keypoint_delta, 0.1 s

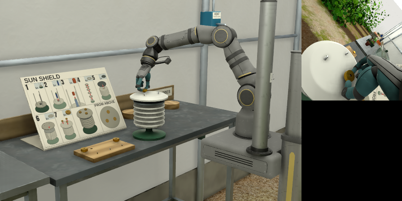R -32 328 1627, 0 100 1, -57 1 -82, 12, tips 14 21 91, 14 56 91, 5 36 62. Base. Camera 1355, 0 22 98, 100 0 0

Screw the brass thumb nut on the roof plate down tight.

R501500502502500480501500518t501505498i501494497m500500497 B500500500
